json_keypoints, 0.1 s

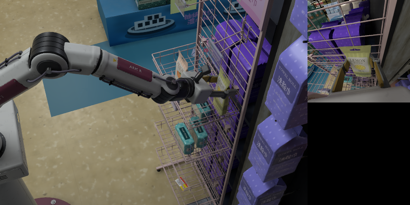R 859 -113 348, 86 18 -47, 20 -98 0, 62. Camera 353 -882 1343, 20 61 -77, 94 -34 -3
{"arm": {"points": [755.3, -133.9, 404.4, 850.7, -72.5, 347.9, 867.2, -152.5, 347.8]}}

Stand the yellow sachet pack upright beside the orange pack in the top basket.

{"arm": {"points": [755.2, -133.9, 408.4, 850.7, -72.7, 351.9, 867.1, -152.3, 351.8]}}
